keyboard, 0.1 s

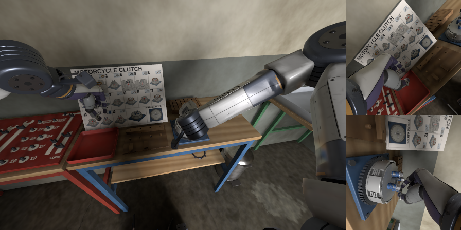R 102 374 421, 59 64 49, -59 -8 80, 5, tips 15 32 125, 16 60 126, 6 43 74, -10 40 66, -22 39 60. L -252 274 325, 0 100 0, -9 0 -100, 11, tips 15 -28 124, 15 -66 126, 7 -43 74, -10 -40 66, -22 -39 59. Base. Camera 1307, 0 65 76, 100 0 0

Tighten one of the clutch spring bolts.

R> x2 thumb 0 4 -1 index 0 -2 -1
